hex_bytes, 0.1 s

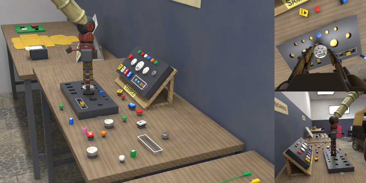R -218 599 1539, 1 100 0, 10 0 -99, 56. Camera 1545, 1 38 93, 100 -2 0

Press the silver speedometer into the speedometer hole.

7FB7EF7FF800800800A4E
